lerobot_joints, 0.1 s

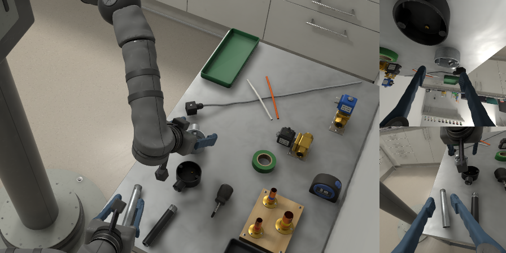R joints 51 54 -58 81 -79 90 -113, 526 -218 61, -11 85 -52, 99 12 0, 38. L joints 92 -17 -126 50 -140 127 95, 606 40 65, 18 73 -66, -97 25 0, 81. Camera 814 -728 1118, -17 58 -79, 94 33 4
{"right_j1.pos": 50.8, "right_j2.pos": 54.1, "right_j3.pos": -58.0, "right_j4.pos": 80.9, "right_j5.pos": -78.8, "right_j6.pos": 89.8, "right_j7.pos": -113.0, "right_grip.pos": 31, "left_j1.pos": 92.0, "left_j2.pos": -17.2, "left_j3.pos": -126.0, "left_j4.pos": 49.6, "left_j5.pos": -140.5, "left_j6.pos": 127.1, "left_j7.pos": 94.7, "left_grip.pos": 66}

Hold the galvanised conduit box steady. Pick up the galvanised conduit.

{"right_j1.pos": 50.7, "right_j2.pos": 54.2, "right_j3.pos": -58.0, "right_j4.pos": 81.0, "right_j5.pos": -78.7, "right_j6.pos": 89.7, "right_j7.pos": -112.9, "right_grip.pos": 31, "left_j1.pos": 88.0, "left_j2.pos": -23.0, "left_j3.pos": -130.5, "left_j4.pos": 34.1, "left_j5.pos": -138.9, "left_j6.pos": 132.2, "left_j7.pos": 89.2, "left_grip.pos": 66}
